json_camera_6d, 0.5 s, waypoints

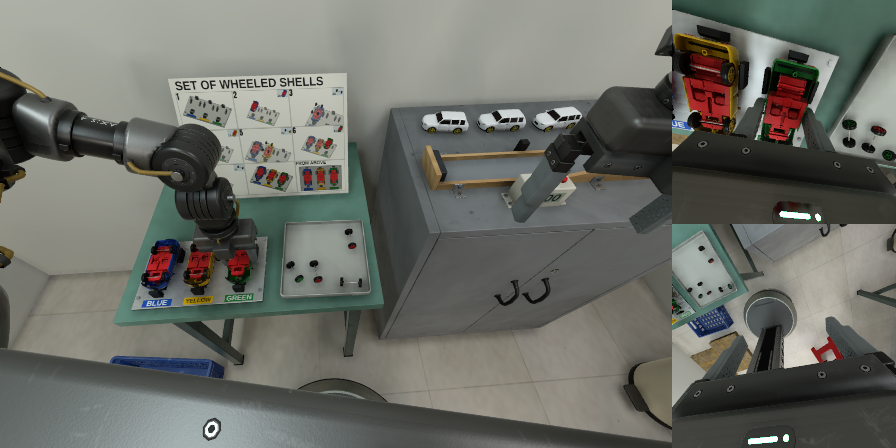R 254 -10 295, 0 58 81, 99 10 -7, 110. L -218 79 655, 0 58 81, 100 -6 4, 52. Camera 618, 0 -58 -81
{"right": {"position": [0.254, -0.010, 0.295], "rotation": [0.121, -0.807, 0.578, 0.993, 0.098, -0.071], "gripper": 0.110}, "left": {"position": [-0.218, 0.079, 0.655], "rotation": [-0.074, -0.811, 0.580, 0.997, -0.061, 0.042], "gripper": 0.052}}

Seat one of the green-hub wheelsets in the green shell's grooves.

{"right": {"position": [0.254, -0.010, 0.295], "rotation": [0.121, -0.807, 0.578, 0.993, 0.098, -0.071], "gripper": 0.110}, "left": {"position": [-0.215, 0.068, 0.639], "rotation": [-0.074, -0.811, 0.580, 0.997, -0.061, 0.042], "gripper": 0.058}}
